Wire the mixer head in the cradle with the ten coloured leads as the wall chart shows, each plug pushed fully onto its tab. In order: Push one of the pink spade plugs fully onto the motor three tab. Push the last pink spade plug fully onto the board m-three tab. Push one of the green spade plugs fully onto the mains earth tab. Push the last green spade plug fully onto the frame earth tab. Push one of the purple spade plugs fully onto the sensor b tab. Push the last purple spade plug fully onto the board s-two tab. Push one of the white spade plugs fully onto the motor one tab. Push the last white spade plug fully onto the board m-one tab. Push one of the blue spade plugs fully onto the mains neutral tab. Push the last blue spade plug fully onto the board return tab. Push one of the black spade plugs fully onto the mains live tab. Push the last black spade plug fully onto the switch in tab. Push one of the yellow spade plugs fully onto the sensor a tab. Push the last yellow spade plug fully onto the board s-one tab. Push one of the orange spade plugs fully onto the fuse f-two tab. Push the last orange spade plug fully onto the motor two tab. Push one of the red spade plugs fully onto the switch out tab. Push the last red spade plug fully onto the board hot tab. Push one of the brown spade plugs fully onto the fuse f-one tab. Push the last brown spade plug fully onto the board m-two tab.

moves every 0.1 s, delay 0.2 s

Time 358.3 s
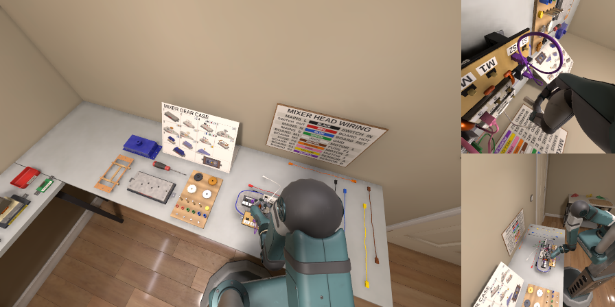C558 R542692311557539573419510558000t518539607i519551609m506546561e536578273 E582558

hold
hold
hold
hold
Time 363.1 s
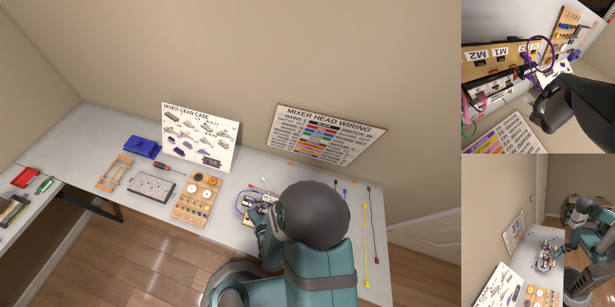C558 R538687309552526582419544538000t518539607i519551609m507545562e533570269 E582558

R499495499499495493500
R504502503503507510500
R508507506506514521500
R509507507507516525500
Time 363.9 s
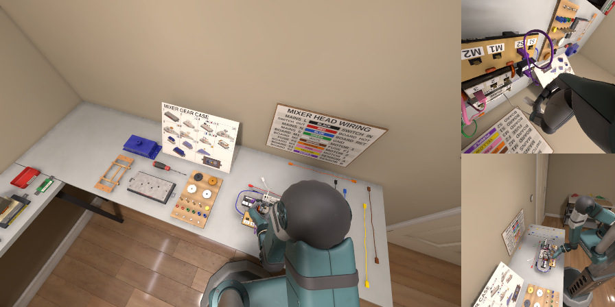C558 R541687310555528579417531547000t518539607i519551609m507545562e534571269 E582558

R503509502503504508500
R501510500501502503500
R500507499
hold
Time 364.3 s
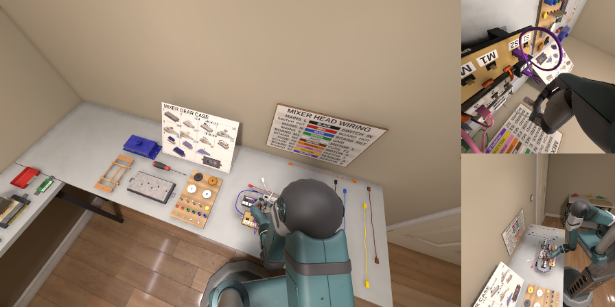C558 R542691312557534575418514556000t518539607i519551609m507545562e536577273 E582558

R500500500500500500500
hold
hold
hold
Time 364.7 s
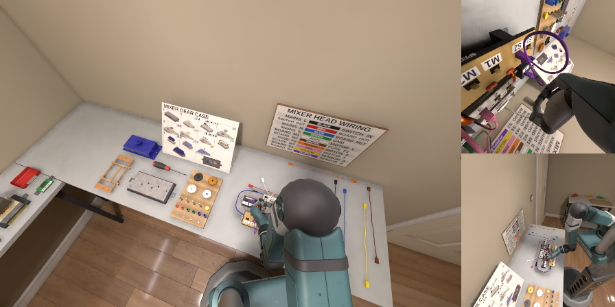C558 R543692312557534575418513556000t518539607i519551609m507545562e536579274 E582558

hold
hold
hold
hold
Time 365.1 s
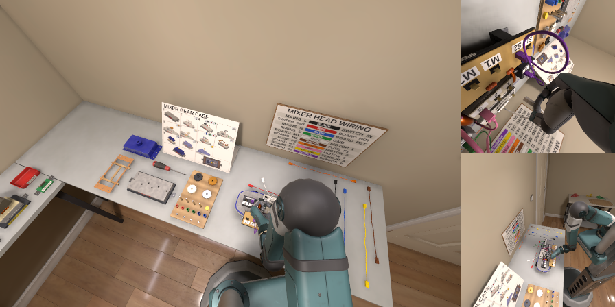C558 R543692312557534575418513556000t518539607i519551609m507545562e536579274 E582558

hold
hold
hold
hold
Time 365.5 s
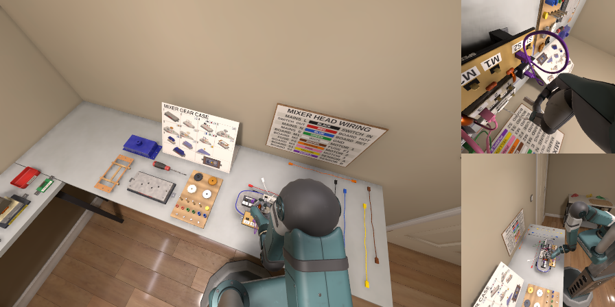C558 R543692312557534575418513556000t518539607i519551609m507545562e536579274 E582558

hold
R499497508499502505500
R498494517498505511500
R498490526496508518500
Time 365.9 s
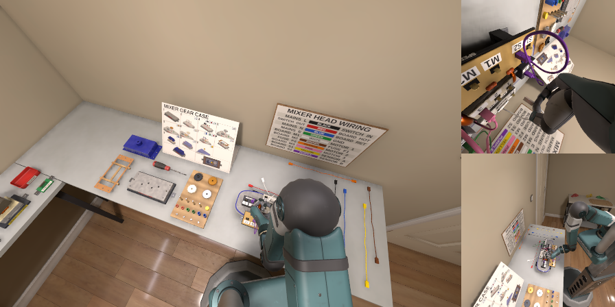C558 R542692313557536574419511557000t518539607i519551609m507545562e536578273 E582558

R497488533494510523500
R496487538494512526500t502516490i504485488
R496488541494514528500t502518488i504483486
R497493541494515528500t503521485i505481483
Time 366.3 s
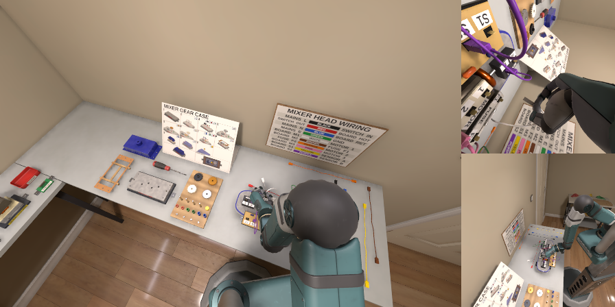C558 R541689324553555565425495566000t518539607i519551609m507545562e537571270 E582558

R498500540494515528500t503523483i505479481
R499507539495516528500t504525480i506477478
R500513537496517528500t504527478i506475476
R501518535496517527500
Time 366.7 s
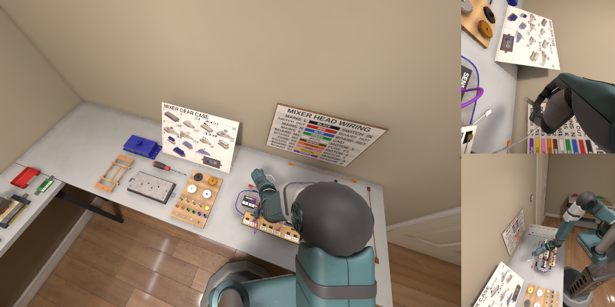C558 R540688341538579548449474582000t518540607i519551609m507545562e538567267 E582558

R502521535497517527500
R502522535498518527500
R502524534498518527500i506475476
R501527534498518526500
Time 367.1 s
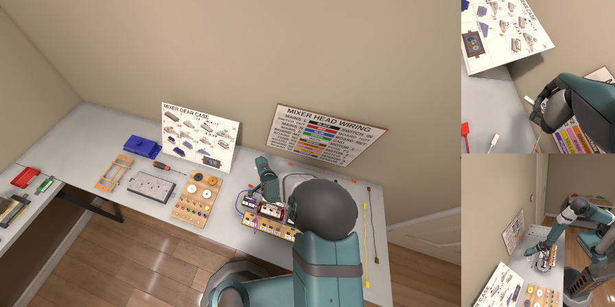C558 R540698358510593536489465593000t518540607i519551608m507545562e541579274 E582558

R499532534498517524500
R496537530499513520500
R493540525500510515500
R491539519501506511500
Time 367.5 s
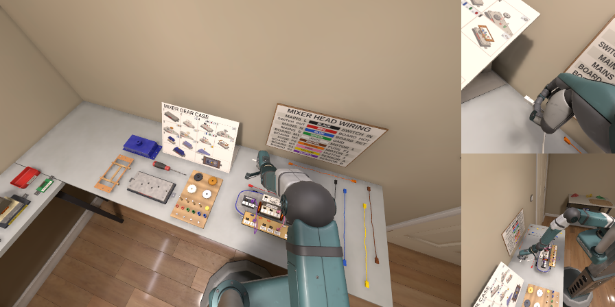C558 R539709370488594533520470593000t518540607i519551608m507545562e542592278 E582558

R491536514501504507500
R493531509501502504500
R495527505
R496520502
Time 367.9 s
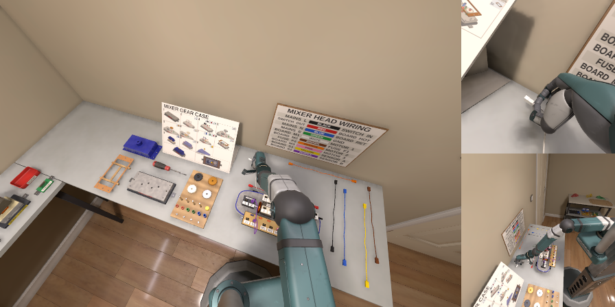C558 R534726379476591534533474591000t518540607i519551608m507545562e540616281 E582558

R498514501t504525480i506477478
R499507500500500500500t503518486i504484485m500499503
Rt500503495i500500495m500498507
Rt500491499i499512499m500499506
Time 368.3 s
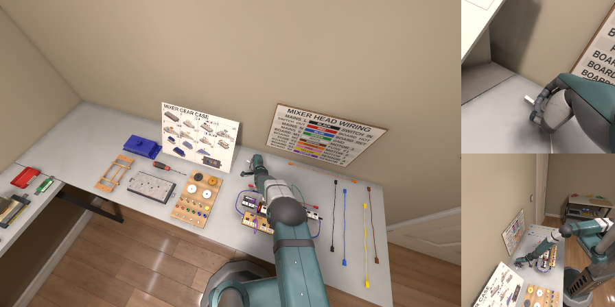C558 R533732380476591534533474591000t518540607i519551608m507545562e540623280 E582558

Rt499489501i498514500m499500509
Rt499487502i498514501
Rt499489502i499505501
hold
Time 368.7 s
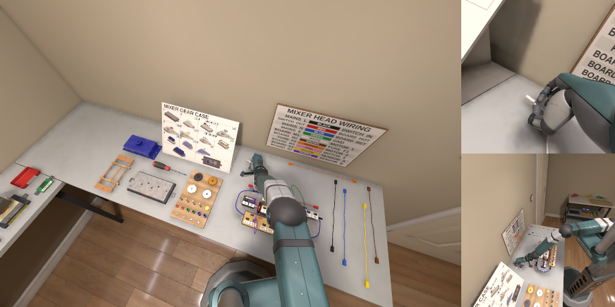C558 R533732380476591535533474591004t518534605i518563607m506543572e540624281 E582558

Rt499494501i500498500
hold
hold
hold
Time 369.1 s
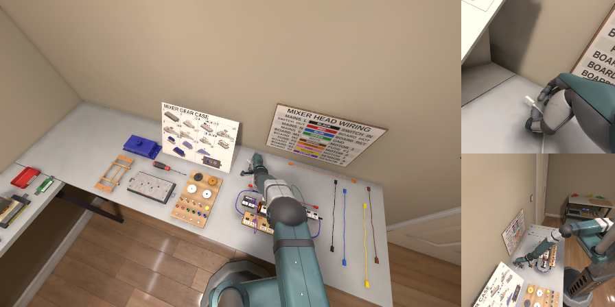C558 R533732380476591534533475591012t518528606i517565608m506544574e540623281 E582558

Rt499497501
R501503498498500500500
R501503498496500500500t499498501
R501503499493501501500
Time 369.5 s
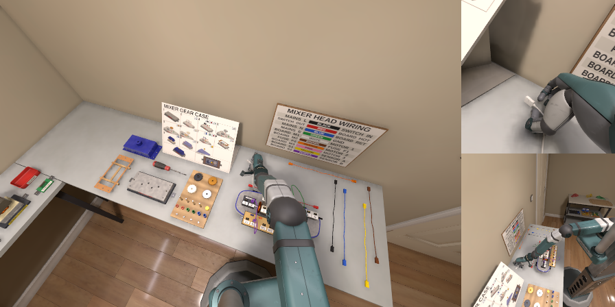C558 R533732380476591534533475591012t518528606i517565608m506544574e540623281 E582558

R502502499491502502500t499499500
R502501499490502502500t499500500
R501500499491501501500
R501499500492501501500t499502500
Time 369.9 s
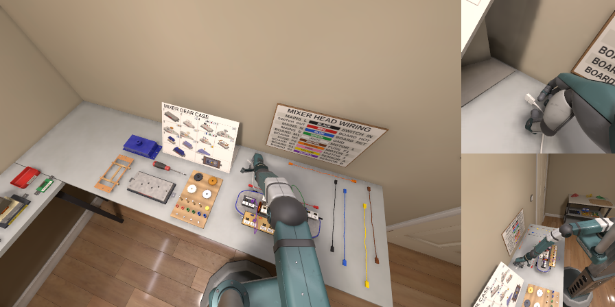C558 R533733379474594522535488593013t517527606i517565608m506544574e540622281 E582558

R501499500493501501500t500502500
R501500500495501501500
R501500500497501501500t501501500
hold
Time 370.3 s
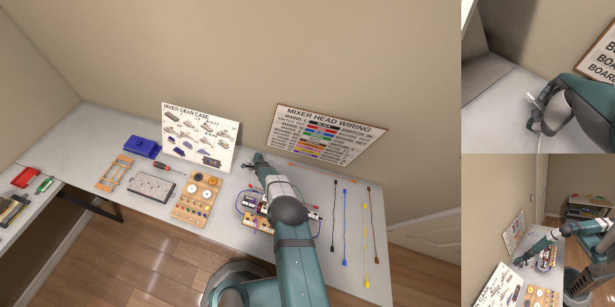C558 R534733379473595513537498593011t517528606i517565608m506544574e540623281 E582558

R500499500499500500500
hold
hold
hold
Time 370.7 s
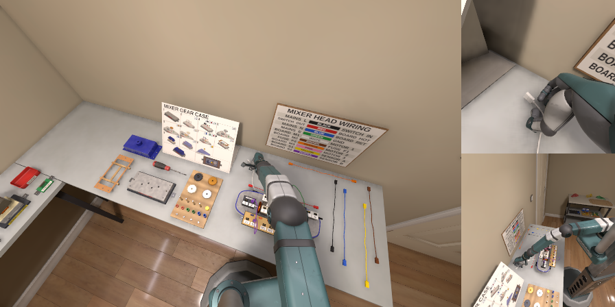C558 R534733378473596511537500593010t518529606i517565608m506544574e540623280 E582558

hold
R500500500501501501500
R499500501502503502500t500506498i501494498m500500499
R499500501502504504500t500502500i500497500m501500500
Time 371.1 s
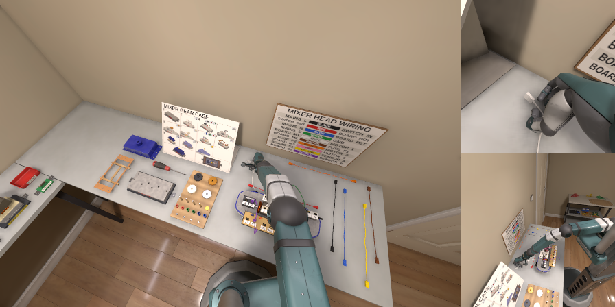C558 R534733379473596511537500593010t518529606i517565608m506544574e540623280 E582558

R499500501502505504500t501508497i502492497m500500499
R499500501502505504500t500499501i500500501m500500501
R499500501502504504500t501505498i501494498m500500499
R499500501501503503500t499500502i499500502m500500501
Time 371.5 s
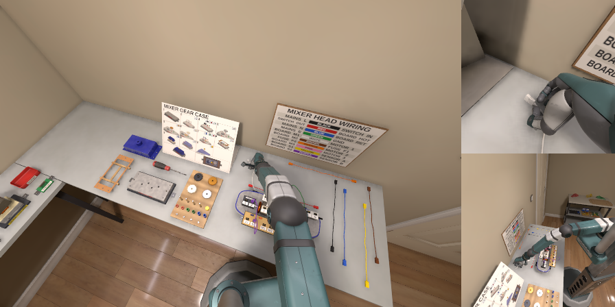C558 R533733379468594515543500590002t518534605i519559606m506544573e540623280 E582558

R499500500501502502500t500505497i501493497m500500499
Rt499499501i499502501m500500501
Rt500498501
hold
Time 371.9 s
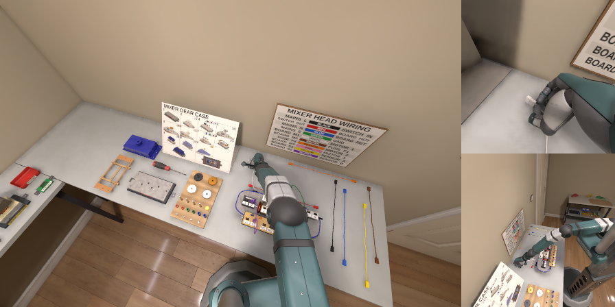C558 R532733380465592519547500588000t518537604i519556606m506543573e540624280 E582558

R500500500
hold
hold
hold
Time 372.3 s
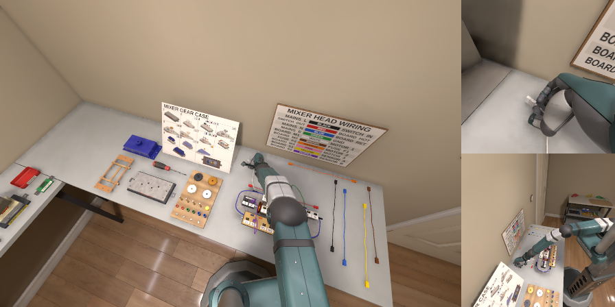C558 R532733380465592519547500588002t518535606i518559607m506544574e540624280 E582558

hold
hold
hold
hold
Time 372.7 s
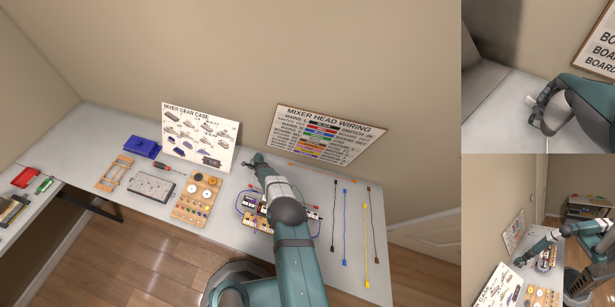C558 R532733380465592519547500588002t518535606i518559607m506544574e540624280 E582558

hold
hold
R501500499
hold
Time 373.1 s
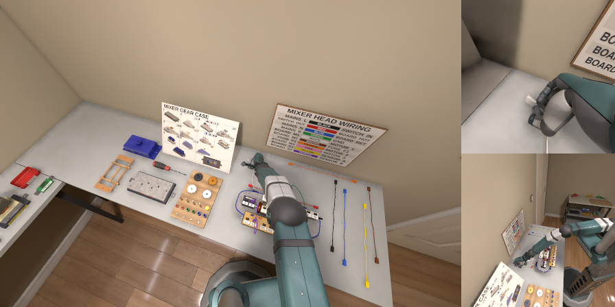C558 R532733380465592519547500588002t518535606i518559607m506544574e540624280 E582558

hold
Rt500505500i501496500
hold
Ri501496500
Ri500496500
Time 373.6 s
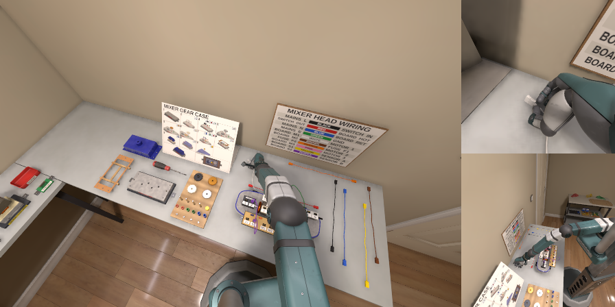C558 R533733380466592519547500588001t518535606i518559607m506544574e540624280 E582558

Ri500496500
Rt500498500i500499500
Rt501510494i502490494m500500498
Rt503520486i504482486m500500497
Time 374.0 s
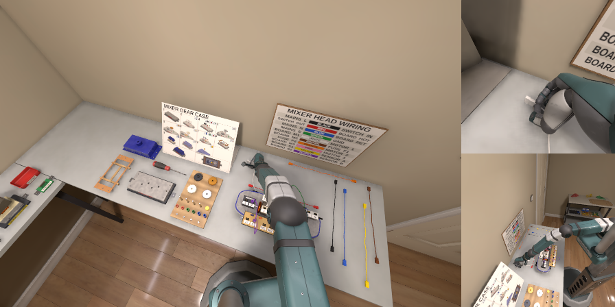C558 R533733380466592519547500588000t518539607i519555608m506544574e540624280 E582558

Rt505527479i506476479m500500497
Rt504523483i505480484m500500497
Rt503520486i504483488m500500497
Rt503516490i503486491m500500497
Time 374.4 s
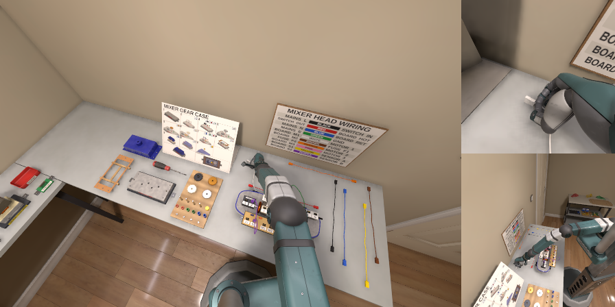C558 R533733380466592519547500588000t518541605i520551606m506544571e540624280 E582558

Rt502513492i502488493m500500497
Rt502513492i502489493m500500497
Rm500500497
Rm500500497
